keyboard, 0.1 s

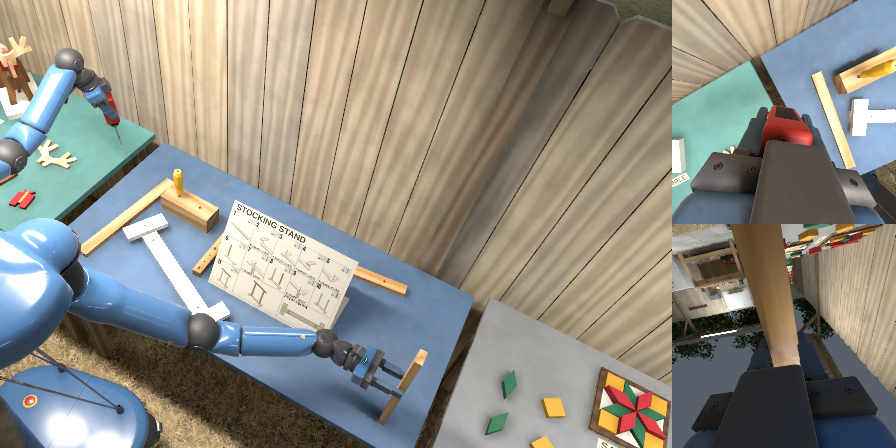R 365 1307 556, 89 0 -46, 46 0 89, 38. L -540 1237 1389, 31 92 24, 42 9 -90, 46. Base. Camera 1544, 12 77 63, 99 -15 0

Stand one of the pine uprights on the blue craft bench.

R> f1 x10 L> x10
